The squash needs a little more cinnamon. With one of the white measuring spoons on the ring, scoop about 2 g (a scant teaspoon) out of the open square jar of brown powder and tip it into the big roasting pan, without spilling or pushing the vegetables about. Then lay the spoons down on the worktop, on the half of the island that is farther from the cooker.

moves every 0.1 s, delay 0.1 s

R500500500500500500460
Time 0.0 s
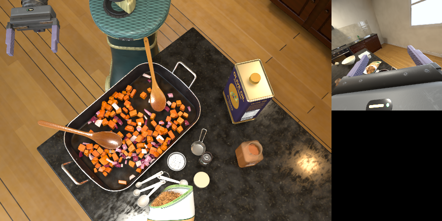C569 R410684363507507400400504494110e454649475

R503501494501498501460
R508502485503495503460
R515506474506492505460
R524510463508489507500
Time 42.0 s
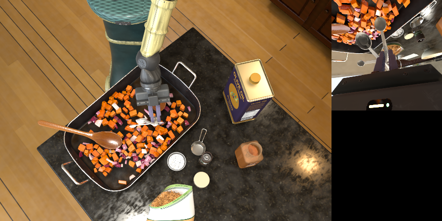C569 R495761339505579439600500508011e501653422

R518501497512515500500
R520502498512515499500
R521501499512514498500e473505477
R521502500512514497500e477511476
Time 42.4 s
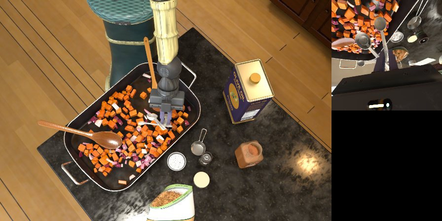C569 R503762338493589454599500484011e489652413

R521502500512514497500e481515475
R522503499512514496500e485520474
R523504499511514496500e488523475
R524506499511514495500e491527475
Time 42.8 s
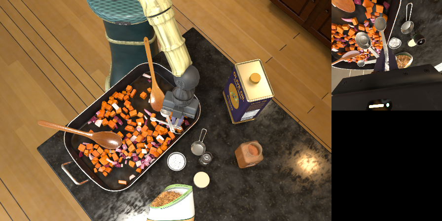C569 R513763337489596473593500463011e482661402

R525507499511515494500e494530476
R526508499510515494500e496532477
R526509498510514494500e497534479
R526510498509515493500e498536480
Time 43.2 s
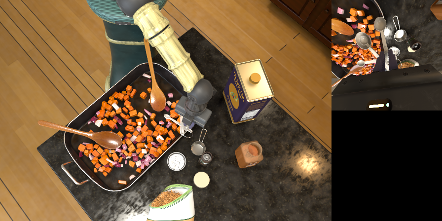C569 R524767336493599490582500443011e480674392

R527512498509515492500e499537483
R527513499508514492500e500537485
R527514499508514491500e501537487
R526516498508515490500e501537489
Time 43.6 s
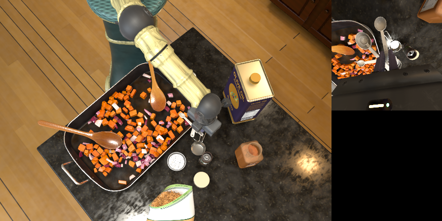C569 R536772336504600504567500426011e481691385

R526518498507515490500e502535492
R525524499506514490500e502535493
R525530500506514490500e502537495
R522534500505512490500
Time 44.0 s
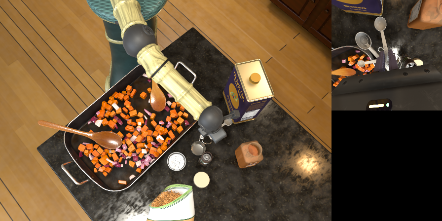C569 R547782335521597512549500413011e482707382

R518536500503509491500
R513534500502505494500e502532500
R507530501501502497500e503531501
R504526501501501498500e504525502
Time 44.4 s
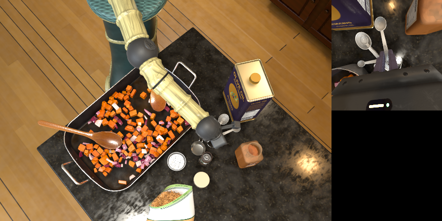C569 R554797335533593514539500408011e484722382

R501521500e503517503
R500516500500500499500e503513502
R501508500500499499511e502508502
Re502503501
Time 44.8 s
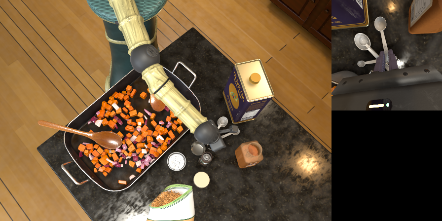C569 R555806335535593515539500408011e485728383

R500501500
hold
hold
R500499501
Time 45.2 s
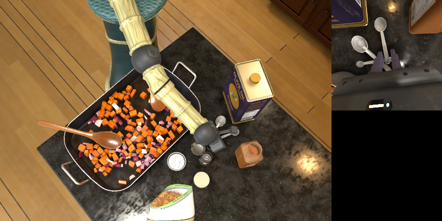C569 R555806335535592515539500408022e485728383

hold
hold
hold
R500494500
R499486500500501499500
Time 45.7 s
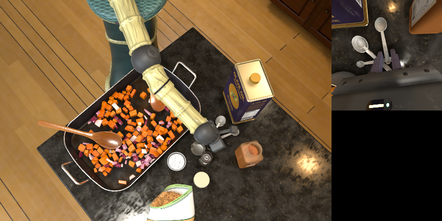C569 R555806336535592515539500408022e485727383

R498476500
R497466502501501498540
R494458506501503498540
R491454509501505497540
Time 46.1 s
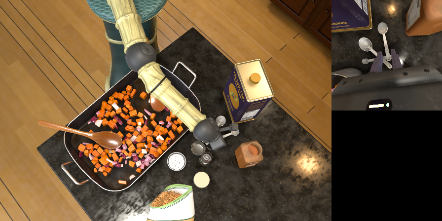C569 R554794336537592515537500407045e477716380

R488452511501507497540e468453497
R486453513502508497540
R483456516502509496520
R478459518501511496500
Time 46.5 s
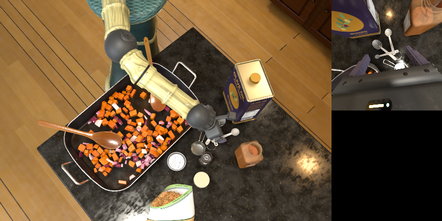C569 R549774341543590511527500404109e461696380

R474461519501513496500e454461510
R474465520501513496500
R478474517501511496500
R483483512501509497500
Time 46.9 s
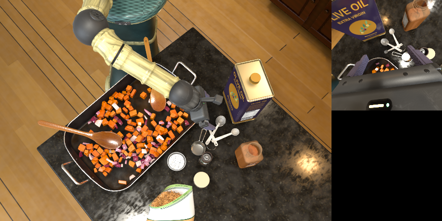C569 R538758349550587503507499400109e444679386

R491492506
hold
hold
hold
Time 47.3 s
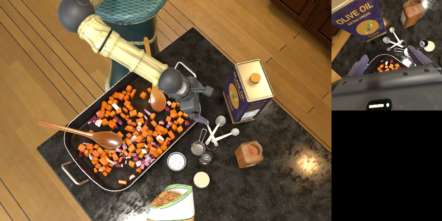C569 R534755352552586501501500400109e441676388

R500499501
hold
hold
hold
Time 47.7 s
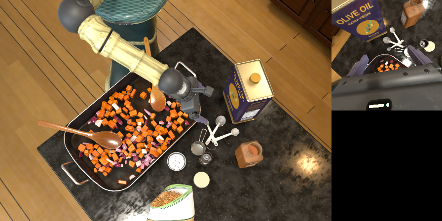C569 R534755352552586501502500400109e441676388

hold
hold
hold
hold
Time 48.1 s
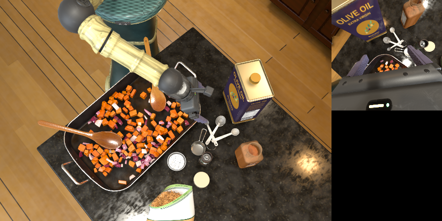C569 R534755352552586501502500400109e441676388

hold
hold
hold
hold
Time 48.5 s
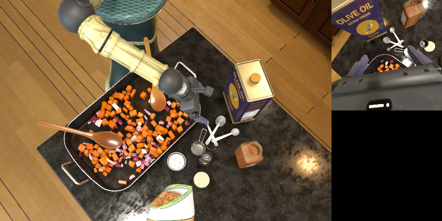C569 R534755352552586501502500400109e441676388

done
